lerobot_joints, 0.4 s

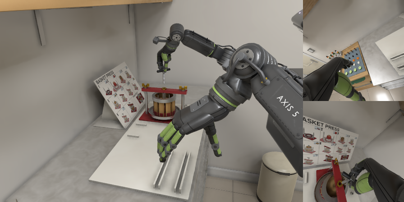R joints 98 67 -70 83 53 -103 60, 505 -527 293, -1 0 -100, 55 -84 0, 11, tips 15 33 124, 24 59 125, 6 59 125, -10 42 56, -22 42 51. L joints 112 65 -73 124 87 -96 58, 405 247 318, 0 -1 -100, -100 -1 0, 96, tips 15 12 123, 21 -106 124, 4 -106 125, -13 -107 122, -28 -104 102. Torso joints 427. Base. Camera 436 693 626, 10 -92 -39, -99 -10 -4
{"right_j1.pos": 98.2, "right_j2.pos": 66.7, "right_j3.pos": -69.8, "right_j4.pos": 83.1, "right_j5.pos": 53.4, "right_j6.pos": -103.2, "right_j7.pos": 60.3, "right_grip.pos": 11, "right_thumb_x.pos": 15.1, "right_thumb_y.pos": 33.4, "right_thumb_z.pos": 124.2, "right_index_x.pos": 23.9, "right_index_y.pos": 58.8, "right_index_z.pos": 125.2, "right_middle_x.pos": 6.2, "right_middle_y.pos": 59.1, "right_middle_z.pos": 125.4, "right_ring_x.pos": -10.0, "right_ring_y.pos": 42.5, "right_ring_z.pos": 56.2, "right_little_x.pos": -21.8, "right_little_y.pos": 41.5, "right_little_z.pos": 50.9, "left_j1.pos": 112.0, "left_j2.pos": 65.0, "left_j3.pos": -73.3, "left_j4.pos": 123.8, "left_j5.pos": 86.6, "left_j6.pos": -96.0, "left_j7.pos": 58.4, "left_grip.pos": 100, "left_thumb_x.pos": 15.1, "left_thumb_y.pos": 12.0, "left_thumb_z.pos": 123.1, "left_index_x.pos": 21.1, "left_index_y.pos": -105.6, "left_index_z.pos": 124.2, "left_middle_x.pos": 4.0, "left_middle_y.pos": -106.2, "left_middle_z.pos": 125.3, "left_ring_x.pos": -12.5, "left_ring_y.pos": -106.9, "left_ring_z.pos": 121.5, "left_little_x.pos": -28.1, "left_little_y.pos": -104.4, "left_little_z.pos": 102.2, "t1.pos": 427.0, "forward.pos": 0.0, "left.pos": 0.0, "turn_left.pos": 0.0}

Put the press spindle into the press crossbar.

{"right_j1.pos": 96.2, "right_j2.pos": 67.9, "right_j3.pos": -69.6, "right_j4.pos": 84.8, "right_j5.pos": 54.0, "right_j6.pos": -101.5, "right_j7.pos": 61.7, "right_grip.pos": 0, "right_thumb_x.pos": 17.1, "right_thumb_y.pos": 48.6, "right_thumb_z.pos": 118.9, "right_index_x.pos": 22.5, "right_index_y.pos": 51.0, "right_index_z.pos": 122.5, "right_middle_x.pos": 5.6, "right_middle_y.pos": 50.3, "right_middle_z.pos": 121.4, "right_ring_x.pos": -10.1, "right_ring_y.pos": 42.7, "right_ring_z.pos": 56.1, "right_little_x.pos": -21.0, "right_little_y.pos": 40.7, "right_little_z.pos": 51.7, "left_j1.pos": 111.9, "left_j2.pos": 65.1, "left_j3.pos": -73.3, "left_j4.pos": 123.9, "left_j5.pos": 86.5, "left_j6.pos": -95.9, "left_j7.pos": 58.4, "left_grip.pos": 100, "left_thumb_x.pos": 15.1, "left_thumb_y.pos": 12.0, "left_thumb_z.pos": 123.1, "left_index_x.pos": 21.1, "left_index_y.pos": -105.6, "left_index_z.pos": 124.2, "left_middle_x.pos": 4.0, "left_middle_y.pos": -106.2, "left_middle_z.pos": 125.3, "left_ring_x.pos": -12.5, "left_ring_y.pos": -106.9, "left_ring_z.pos": 121.5, "left_little_x.pos": -28.1, "left_little_y.pos": -104.4, "left_little_z.pos": 102.2, "t1.pos": 426.9, "forward.pos": -0.1, "left.pos": 0.1, "turn_left.pos": 0.0}
